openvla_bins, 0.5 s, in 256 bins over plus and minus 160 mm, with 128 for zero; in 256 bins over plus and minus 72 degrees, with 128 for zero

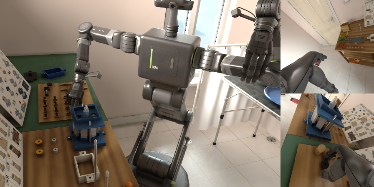R -337 77 1470, -9 87 48, -20 45 -87, 42, tips 15 19 125, 24 75 126, 6 75 125, -10 40 66, -21 39 60. L 358 -72 916, -8 88 47, 40 -40 82, 96, tips 15 12 123, 21 -106 124, 4 -106 125, -13 -107 122, -28 -104 102. Base. Camera 816, 8 -88 -47

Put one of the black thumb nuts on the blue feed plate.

128 129 129 128 128 128 85 128 133 128 128 124 128 128 124 128 128 128 128 128 128 128 128 128 128 128 128 128 255 128 128 128 128 128 128 128 128 128 128 128 128 128 128 128 128 128 128
